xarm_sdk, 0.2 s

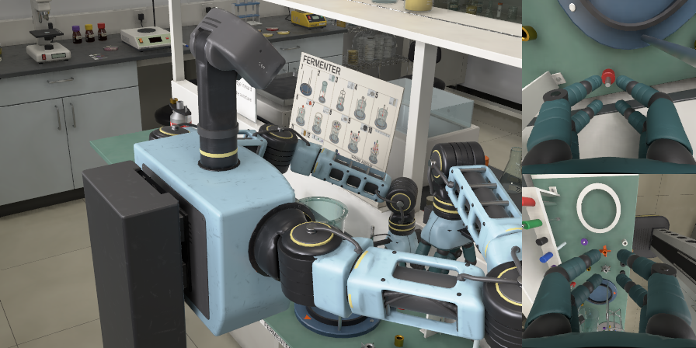R 360 -224 309, 0 0 -100, -100 4 0, 19, tips 19 -17 131, 19 18 131, -19 17 131, -19 -17 131. L 569 70 78, 7 -4 -100, 28 96 -2, 16, tips 19 16 131, 19 -16 131, -19 -16 131, -19 17 131. Base. Camera -393 -854 925, 48 78 -41, 85 -53 0
right.set_servo_cartesian([360.0, -223.8, 309.4, -179.7, 0.0, -92.1])
right.set_gripper_position(142)
right.move_thumb(18.7, -17.3, 131.5)
right.move_index(18.6, 17.5, 131.1)
right.move_middle(-18.6, 17.5, 131.3)
right.move_ring(-18.6, -17.2, 131.3)
left.set_servo_cartesian([568.9, 70.4, 78.1, -178.6, 4.4, 163.7])
left.set_gripper_position(122)
left.move_thumb(18.5, 16.1, 131.4)
left.move_index(18.6, -16.2, 131.2)
left.move_middle(-18.6, -16.2, 131.2)
left.move_ring(-18.6, 16.6, 130.9)
base.move(0.0, 0.0, 0.0)

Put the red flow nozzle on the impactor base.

right.set_servo_cartesian([359.7, -223.7, 309.5, -179.8, 0.0, -92.1])
right.move_index(18.6, 17.2, 131.0)
right.move_middle(-18.6, 17.6, 131.3)
right.move_ring(-18.6, -17.4, 131.5)
left.set_servo_cartesian([569.9, 71.1, 67.6, -178.7, 4.7, 163.9])
left.set_gripper_position(126)
left.move_thumb(18.5, 16.3, 131.4)
left.move_index(18.6, -16.0, 131.1)
left.move_middle(-18.6, -16.1, 131.1)
left.move_ring(-18.6, 16.9, 131.0)
base.move(0.0, 0.1, 0.0)
